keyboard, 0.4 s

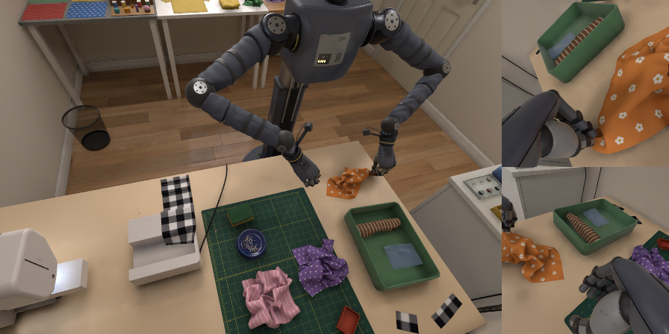R 288 785 550, 25 91 34, 70 7 -71, 34, tips 15 22 124, 21 72 126, 4 71 126, -12 72 122, -28 74 109. L 637 894 652, 0 100 0, -5 0 100, 0, tips 13 -43 125, 22 -50 126, 4 -53 126, -13 -47 121, -28 -49 110. Base. Camera 1677, 6 81 58, 100 -8 0

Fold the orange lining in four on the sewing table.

L> r31 e1 j1
